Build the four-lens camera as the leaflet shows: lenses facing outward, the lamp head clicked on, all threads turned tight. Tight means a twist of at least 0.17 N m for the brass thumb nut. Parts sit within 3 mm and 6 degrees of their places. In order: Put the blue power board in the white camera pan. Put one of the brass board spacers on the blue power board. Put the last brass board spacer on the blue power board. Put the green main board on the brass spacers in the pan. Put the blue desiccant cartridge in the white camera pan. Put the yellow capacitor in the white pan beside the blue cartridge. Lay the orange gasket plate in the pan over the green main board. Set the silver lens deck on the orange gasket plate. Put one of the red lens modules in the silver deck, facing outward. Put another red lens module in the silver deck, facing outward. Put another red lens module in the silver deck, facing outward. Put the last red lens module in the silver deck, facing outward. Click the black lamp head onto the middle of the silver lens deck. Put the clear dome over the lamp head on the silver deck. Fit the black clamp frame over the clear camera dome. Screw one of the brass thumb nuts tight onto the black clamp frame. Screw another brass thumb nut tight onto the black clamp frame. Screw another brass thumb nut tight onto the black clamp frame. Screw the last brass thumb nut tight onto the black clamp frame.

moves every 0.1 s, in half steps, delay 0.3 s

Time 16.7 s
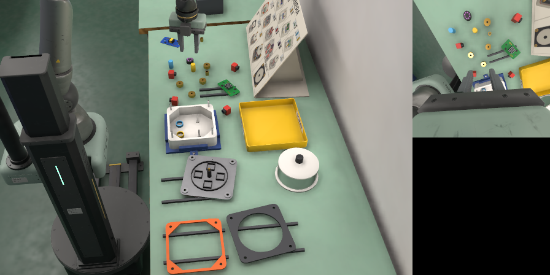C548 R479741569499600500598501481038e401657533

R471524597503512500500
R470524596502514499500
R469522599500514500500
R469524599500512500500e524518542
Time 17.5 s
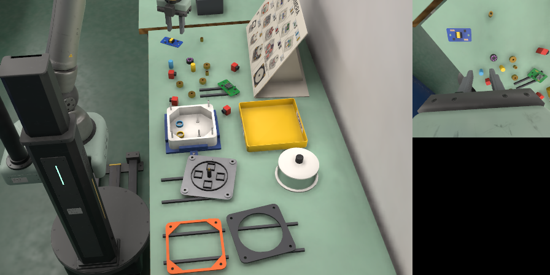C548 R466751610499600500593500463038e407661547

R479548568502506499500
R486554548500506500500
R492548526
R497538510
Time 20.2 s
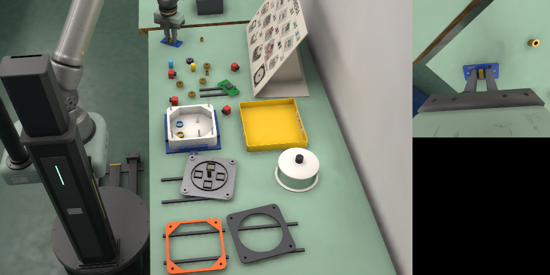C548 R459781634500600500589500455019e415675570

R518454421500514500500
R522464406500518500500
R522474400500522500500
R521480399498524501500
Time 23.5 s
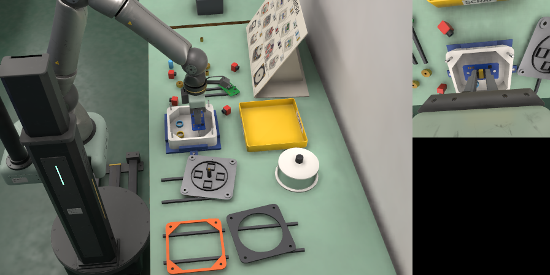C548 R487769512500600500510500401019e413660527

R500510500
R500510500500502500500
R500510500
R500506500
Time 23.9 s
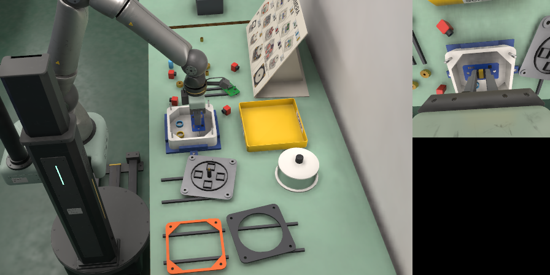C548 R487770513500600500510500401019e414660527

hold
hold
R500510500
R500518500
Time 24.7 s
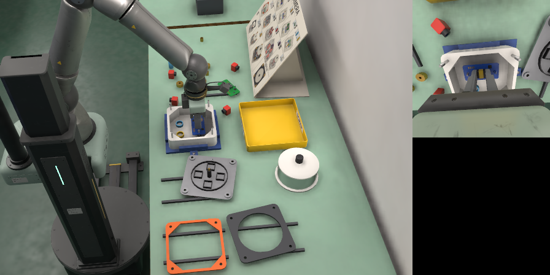C548 R487775512500600500509500400019e416661527

R500506500
hold
hold
R500502500500500500510
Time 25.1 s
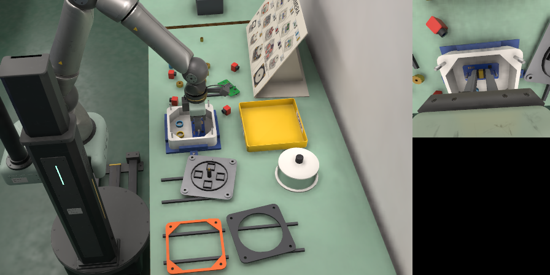C548 R487777512500600500509500400019e418662528

R500502500500500500509
hold
hold
hold
hold
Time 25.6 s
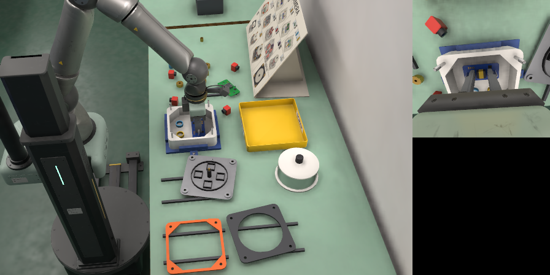C548 R487777512500600500509500400028e418662528

R500476500
R500452503
R500434513
R502428526
R501438557
R502458586500500500504
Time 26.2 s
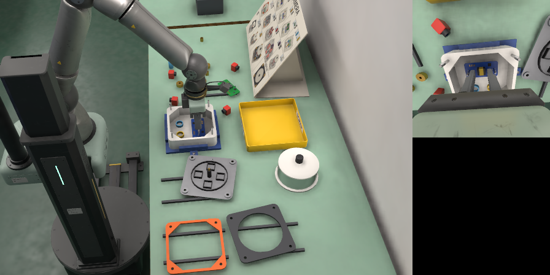C548 R487772513500600500509500400028e415661527

R503476603
R502486606
R504492608
R504496608
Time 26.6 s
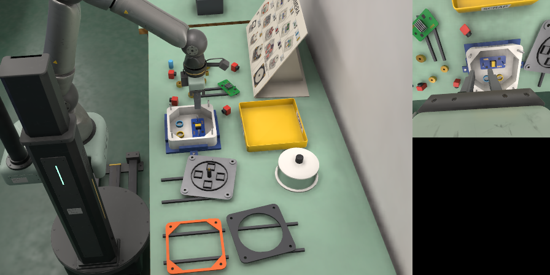C548 R487759525500600500509500400032e407658529

R502496609
R502498609
R504498608
R502496606
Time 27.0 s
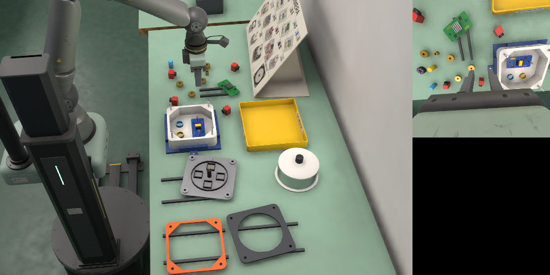C548 R487757548500600500509500400032e407659534

R502496606
R504496608
R504496608e523522540
R502496609
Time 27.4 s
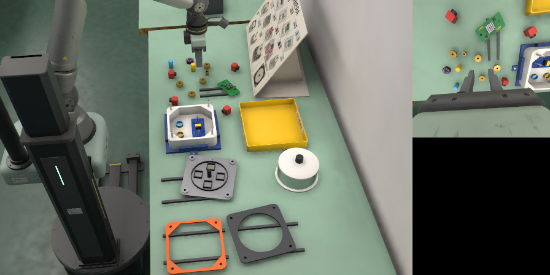C548 R488756572500600500509500400032e410661543

R504498605
R504502608
R504508608
R502514606
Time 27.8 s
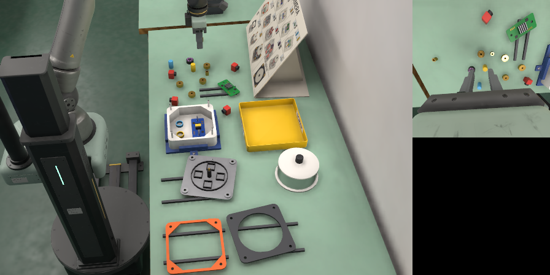C548 R488755596500600500509500400032e415666552

R502524599
R502536589
R502548566
R501552542
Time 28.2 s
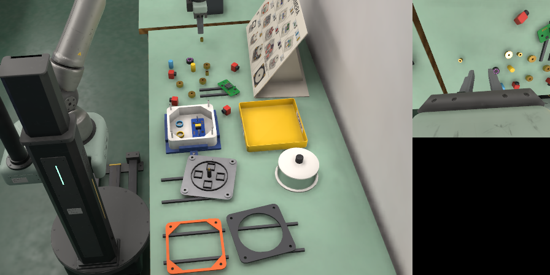C548 R488756620500600500509500400032e420675565

R500546520
R499534506
R500520500
hold
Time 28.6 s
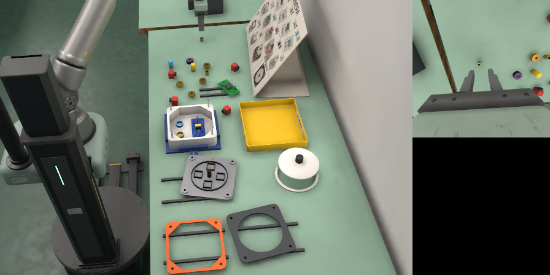C548 R488767635500600500509500400032e424686576

hold
R502500499
hold
hold
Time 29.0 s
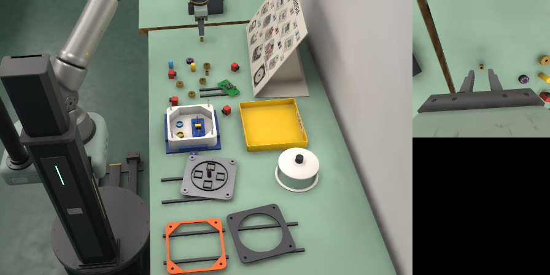C548 R488771636500600500509500400032e425686577

R500514500
R500530500
R500538500
R502536499500498500500
R502528499
R500520500500500500500
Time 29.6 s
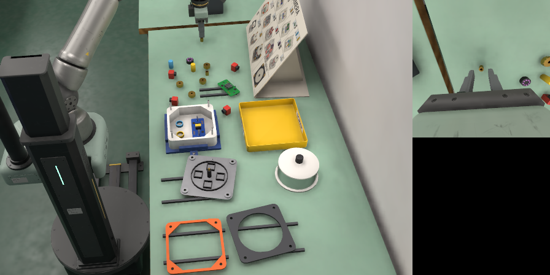C548 R489774636500600500509500400032e425687577

hold
R500504500
R499500498500500500468
hold
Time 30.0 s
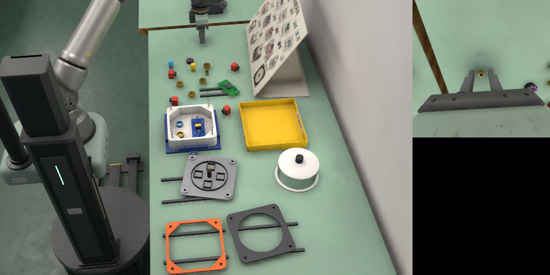C548 R489781636500600500510500400032e426689579

R500500500
hold
hold
hold
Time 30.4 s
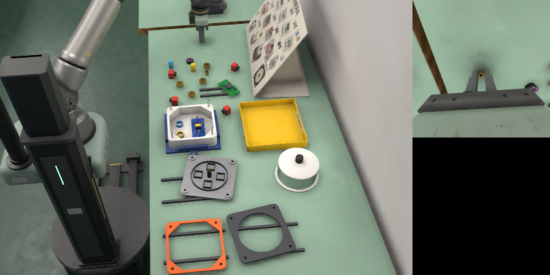C548 R489781635500600500510500400012e426689579

R500478497
R500456493
R500444470
R498446444
R497454420
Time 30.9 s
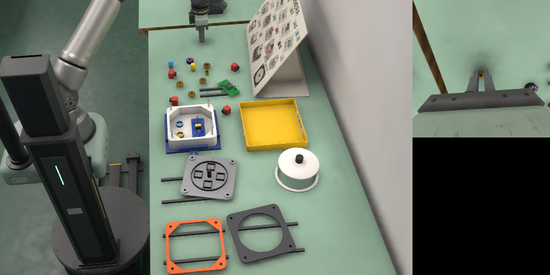C548 R489780635500600500510500400011e426689578

R496466405
R499478396
R498484394
R496488395
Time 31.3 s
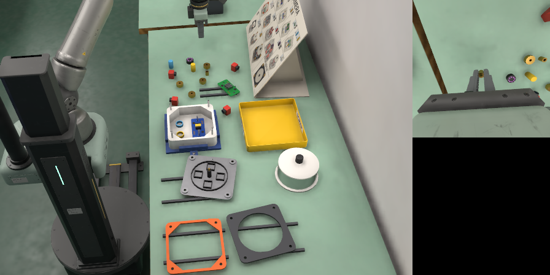C548 R488768624500600500510500400011e422679570

R497486397
R497486397
R496488395
R496488395
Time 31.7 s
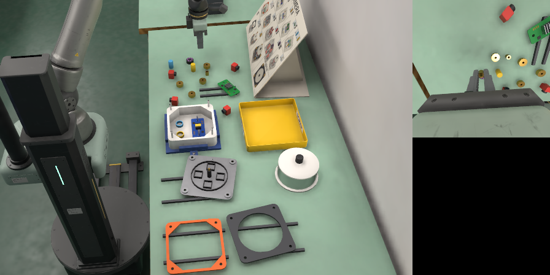C548 R488764601500600500510500400011e418669557

R499488396
R498488394
R496486395
R496486395
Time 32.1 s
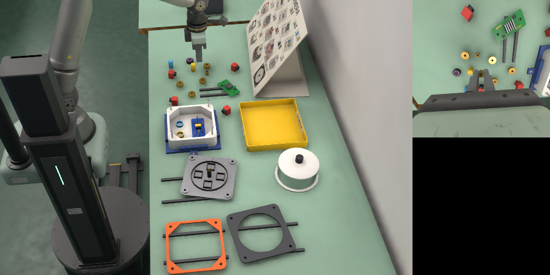C548 R488761578500600500510500400011e413663546

R497488397
R499490396
R498494394
R496504398
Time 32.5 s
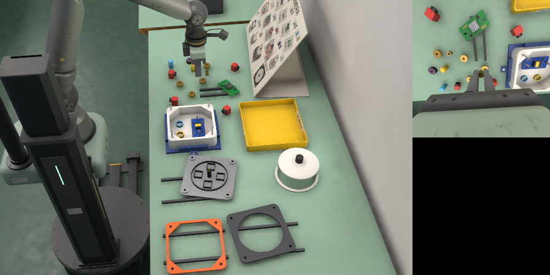C548 R487759554500600500510500400011e408659536

R497514407
R498532431
R500544457e523506490
R500544480
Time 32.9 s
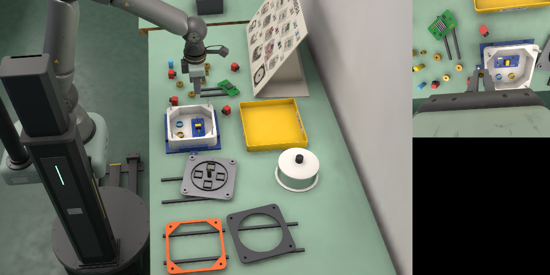C548 R487758531500600501510501400011e406658530

R500534493
R500518503
R500506500
R500502500
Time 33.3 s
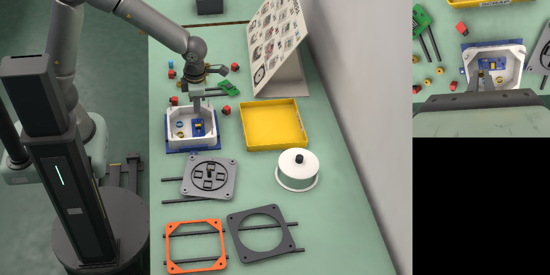C548 R487766520500600500510500400011e411659528

hold
hold
R500504500
R499510498
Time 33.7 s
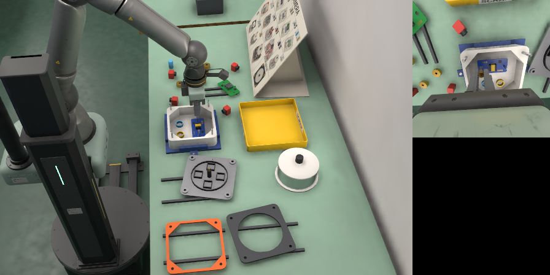C548 R487769520500600500510500400011e412659528

R499512498
R500510500
R501510502
R500510500
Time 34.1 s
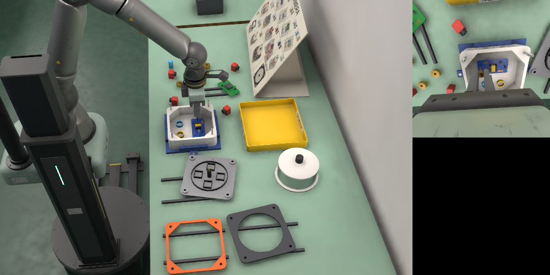C548 R486770520500600500510500400011e412660528

hold
hold
hold
R500512500
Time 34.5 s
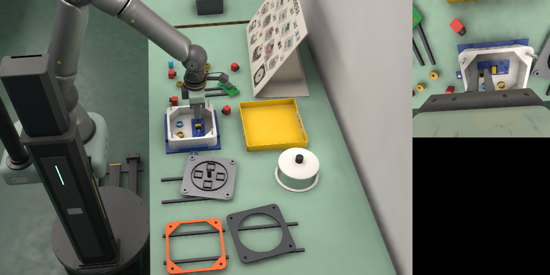C548 R487772520500600500510500400011e414660529

R500522500
R500524500
R500518500
hold
R500502500
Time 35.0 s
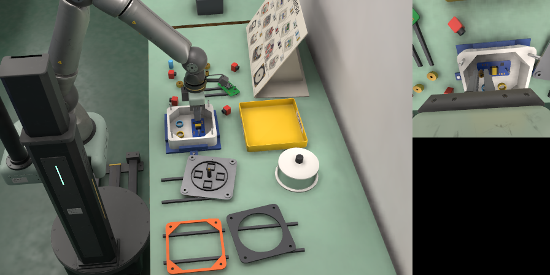C548 R487774520500600500510500400011e415661529

hold
hold
R500500500500500500510
R500500500500500500506
hold
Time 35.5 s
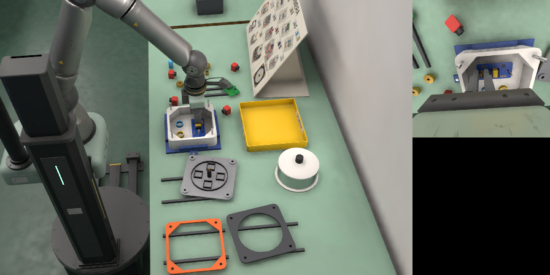C548 R487777520500600500510500400011e417661530

hold
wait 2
R500478500
R500454503
R501434512500494500500
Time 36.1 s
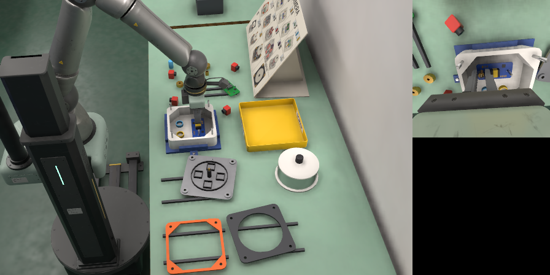C548 R487777520500600500510500400017e417661530

R503428528500484500500
R507438560500474500500
R512456586500464500515
R514472602498456501500
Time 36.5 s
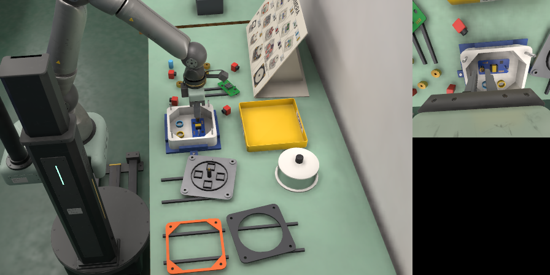C548 R487768521500600500512500401017e411659529

R513482603500452500500
R512490606500448500500
R515496606500446500500
R516502608501448502500
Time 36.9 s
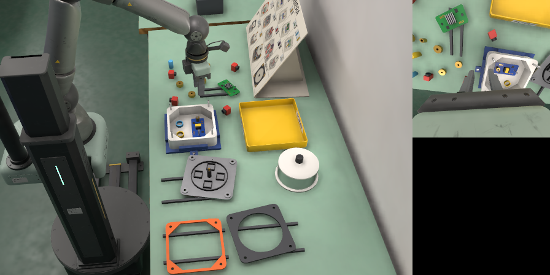C548 R489757538500600500537500407032e408658531

R514508605501450502500
R512520602502454499500
R510534590502462499500
R508548564500470500500
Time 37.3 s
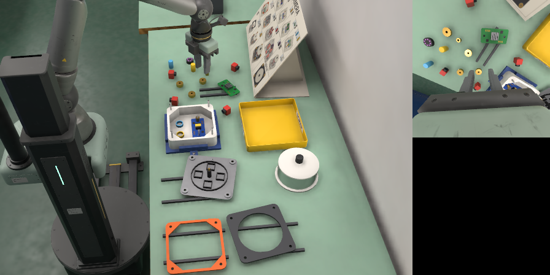C548 R492756562500600500570500429032e413661538

R506554538500478500500
R503548518502488499500
R501536504
R499520498
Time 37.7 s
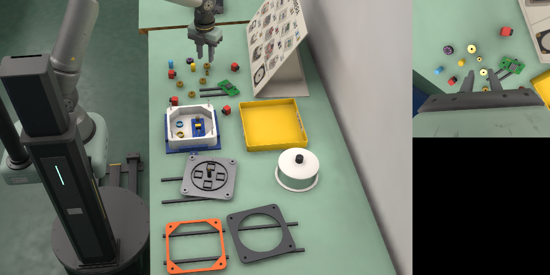C548 R494763581500600499588500453032e420666546

R500506500500500500500
hold
hold
hold
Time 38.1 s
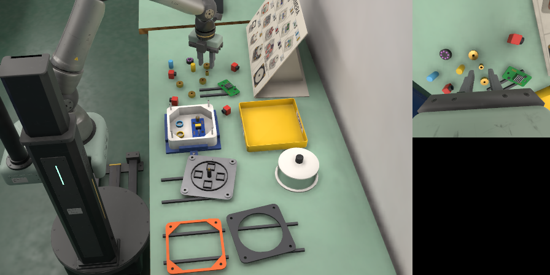C548 R494771583500600500591500458032e423668548

R500514500
R501530502
R501538502e520512503
R501536502
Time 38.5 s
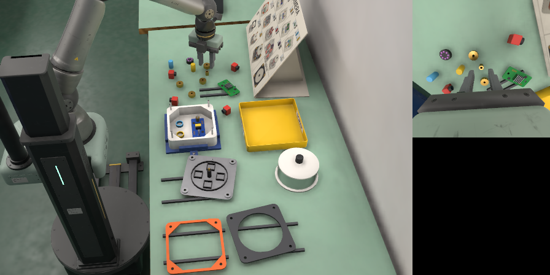C548 R494771583500600500591500458032e423669548

R502528499
R500520500
R500512500
R500504500
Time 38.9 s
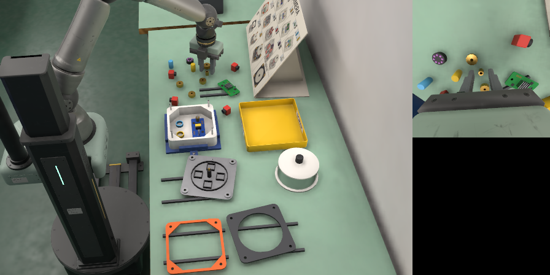C548 R494779584500600500591500458032e426671549

hold
R500498500500500500468
hold
hold
hold
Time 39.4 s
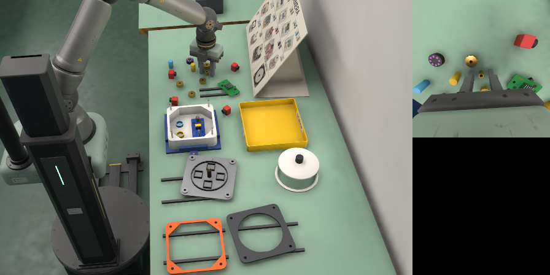C548 R494781584500600500591500458032e427672550

hold
hold
R499478498500498500500
R500454493
R498438474500494500500
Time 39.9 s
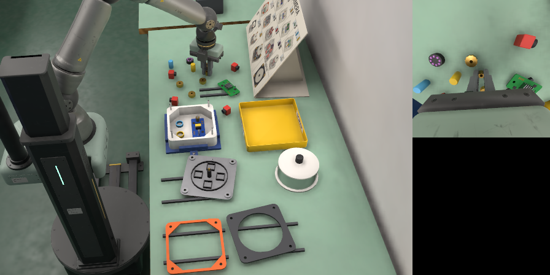C548 R494781584500600500591500458011e427672550

R497436452500490500500
R493442428500486500500
R492454410500484500500
R490466400500482500500
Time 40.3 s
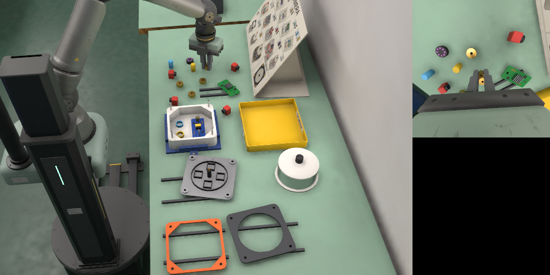C548 R494771580500600500592500462011e424668547

R490474397498480501500
R492480396498478501500
R490486394500478500500
R489488393500480500500
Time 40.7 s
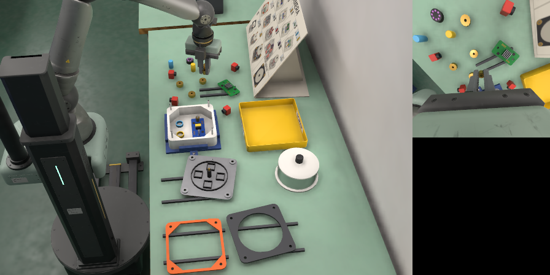C548 R492761560501600500597500474011e416662536

R490488394500478500500
R490490394498478501500
R490494394498480501500
R492504396500484500500
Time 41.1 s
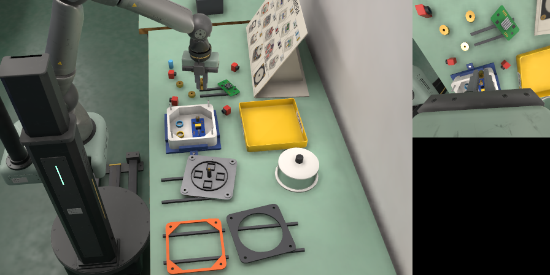C548 R490758536500600501600500490011e410659528

R492516403500486500500
R494534429500488500500
R496546455499492498500
R497544480
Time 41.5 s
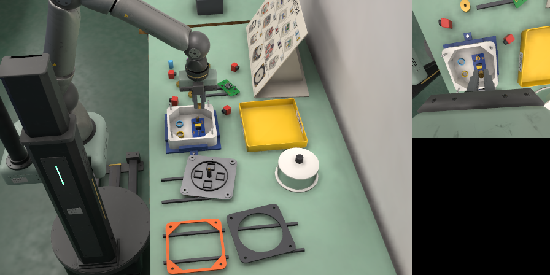C548 R489758513500600501600500504011e408658522

R499532496
R500518500
R500508500
hold
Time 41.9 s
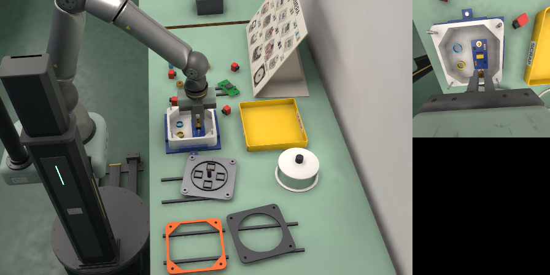C548 R488767505500600500600500509011e413659520

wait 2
R502504499
R502510499500500503500
R500512500
R500510500500500500500
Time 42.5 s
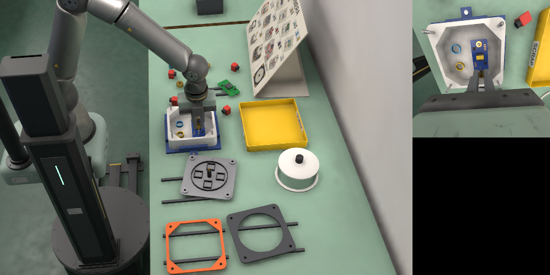C548 R488768505501600500600499509011e414660520

R500510500
R500510500
hold
hold
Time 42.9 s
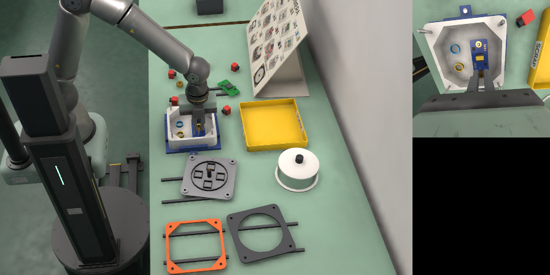C548 R488771504500600500600500509011e416661520

hold
R500512500
R500522500
R500524500
